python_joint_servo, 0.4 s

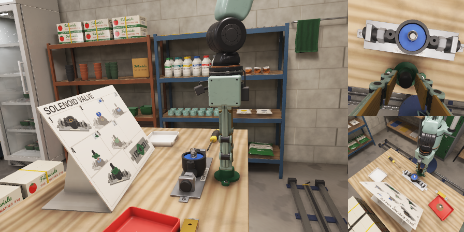R joints -24 36 127 0 17 24, 572 247 64, 0 0 -100, 0 -100 0, 46. Torso joints 162. Camera 520 949 362, 27 -93 -23, -96 -27 -6
arm.servo_j([-0.427, 0.628, 2.223, 0.003, 0.291, 0.425])
arm.gripper.move(0.046)
torso.move(0.162)

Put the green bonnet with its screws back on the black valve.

arm.servo_j([-0.427, 0.627, 2.222, 0.002, 0.293, 0.425])
arm.gripper.move(0.004)
